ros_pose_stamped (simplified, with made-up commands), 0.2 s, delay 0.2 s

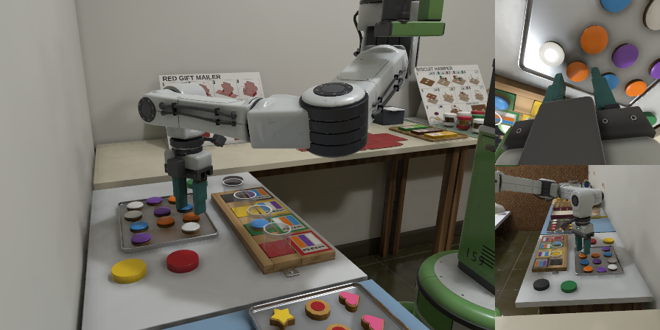R 780 12 40, 0 0 -100, 69 -72 0, 44. Base. Camera 811 800 372, -19 -94 -30, -98 20 -1
pose: {position: {x: 0.7799, y: 0.0118, z: 0.0401}, orientation: {x: 0.928, y: 0.373, z: -0.001, w: 0.000}}
gripper: {position: 0.0435}
base: {forward: 0.0000, left: 0.0000, turn_left: 0.000}

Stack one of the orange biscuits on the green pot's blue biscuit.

pose: {position: {x: 0.7799, y: 0.0126, z: 0.0217}, orientation: {x: 0.928, y: 0.374, z: -0.001, w: 0.001}}
base: {forward: 0.0001, left: -0.0001, turn_left: 0.000}
